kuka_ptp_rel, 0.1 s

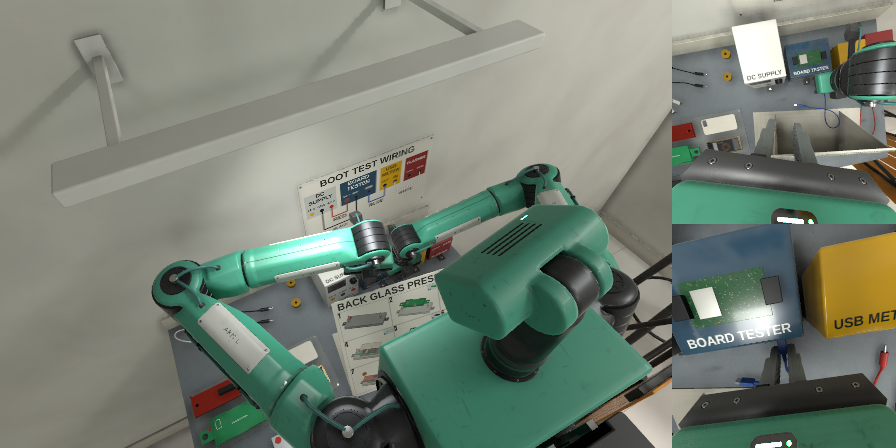R joints 75 36 -104 112 -115 73 81, 488 -125 47, 8 0 -100, 1 -100 0, 11. L joints 91 27 -86 131 -102 91 83, 418 32 282, 25 -9 -96, -35 -94 0, 26. Torso joints 695. Base. Camera -43 288 1108, 59 -24 -77, -43 -90 -5

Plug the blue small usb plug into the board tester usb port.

R: PTP_REL {A1 -0.13, A2 -0.07, A3 -0.03, A4 -0.09, A5 -0.12, A6 -0.14, A7 -0.06}
R: GRIP(0.0)
